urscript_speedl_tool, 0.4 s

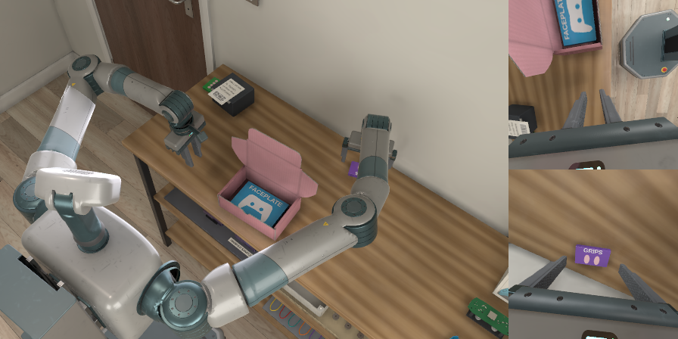R 350 1302 962, 8 97 24, -94 -1 33, 128. L -200 1226 931, 6 99 9, -57 11 -81, 31. Base. Camera 1362, -1 81 59, 100 1 0

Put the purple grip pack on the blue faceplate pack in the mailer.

speedl(in_tool([0.015, 0.000, 0.058, 0.00, 0.00, 0.00]), a=5) # right
rq_move(0) # right
speedl(in_tool([0.000, 0.000, 0.000, 0.00, 0.00, 0.00]), a=5) # left
rq_move(192) # left
set_base([0.000, 0.000, 0.000])
